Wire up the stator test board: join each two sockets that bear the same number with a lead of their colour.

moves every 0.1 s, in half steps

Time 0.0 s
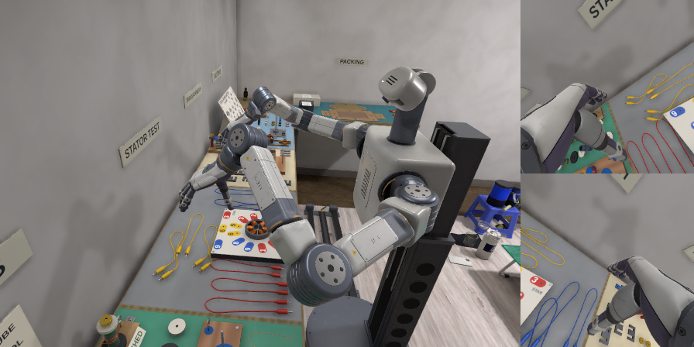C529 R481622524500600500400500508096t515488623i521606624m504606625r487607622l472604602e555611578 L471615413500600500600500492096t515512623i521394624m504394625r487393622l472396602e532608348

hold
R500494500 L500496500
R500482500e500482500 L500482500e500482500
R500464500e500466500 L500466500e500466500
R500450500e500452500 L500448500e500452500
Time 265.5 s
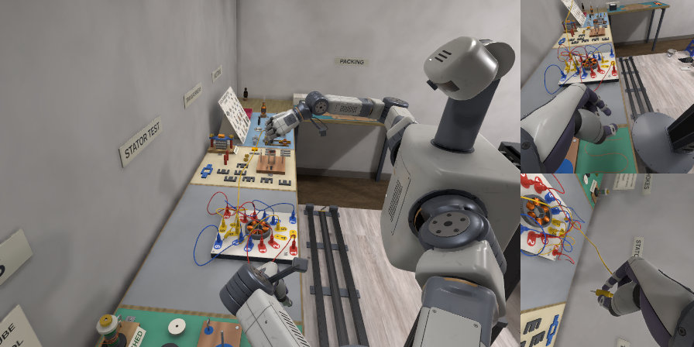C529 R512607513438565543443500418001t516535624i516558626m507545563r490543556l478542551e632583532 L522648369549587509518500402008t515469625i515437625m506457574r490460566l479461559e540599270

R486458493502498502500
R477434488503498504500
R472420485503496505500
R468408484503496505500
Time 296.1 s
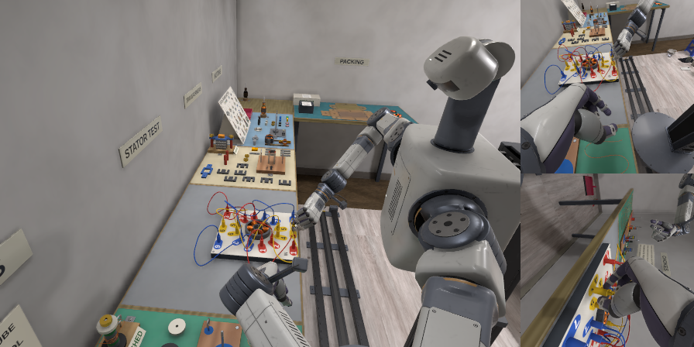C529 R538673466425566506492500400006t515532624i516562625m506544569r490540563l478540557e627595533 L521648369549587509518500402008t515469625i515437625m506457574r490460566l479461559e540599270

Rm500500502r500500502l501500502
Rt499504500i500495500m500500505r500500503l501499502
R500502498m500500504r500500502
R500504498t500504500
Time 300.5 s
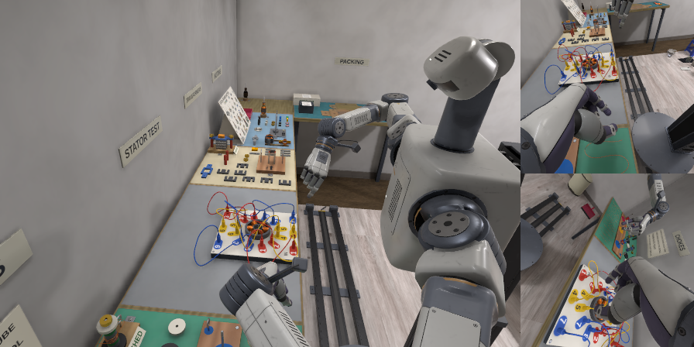C529 R549634466470595505480499402029t515516625i515577626m507544574r491540566l479539559e633579532 L521648369549587509518500402008t515469625i515437625m506457574r490460566l479461559e540599270

R514482491500502490500
R502498500
hold
hold
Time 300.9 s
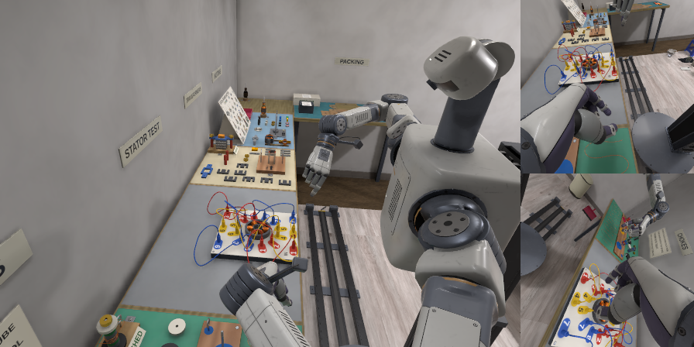C529 R551632465475597506479500402029t515516625i515577626m507544574r491540566l479539559e632580532 L521648369549587509518500402008t515469625i515437625m506457574r490460566l479461559e540599270

hold
hold
hold
hold
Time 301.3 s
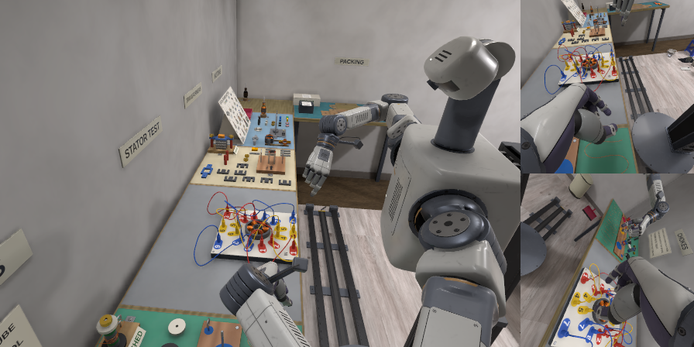C529 R551632465475597506479500402029t515516625i515577626m507544574r491540566l479539559e632580532 L522648369549587509518500402008t515469625i515437625m506457574r490460566l479461559e540599270

hold
hold
hold
hold
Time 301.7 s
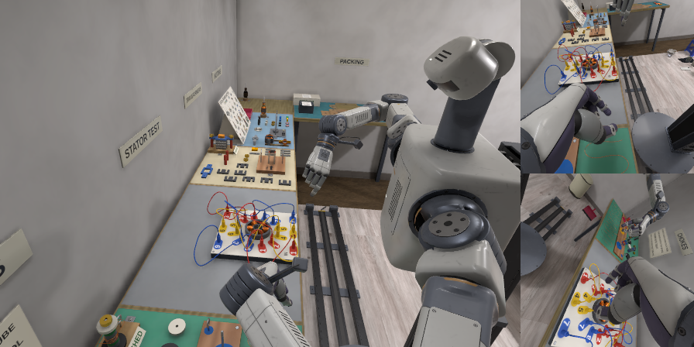C529 R551632465475597506479500402029t515516625i515577626m507544574r491540566l479539559e632580532 L522648369549587509518500402008t515469625i515437625m506457574r490460566l479461559e540599270

done
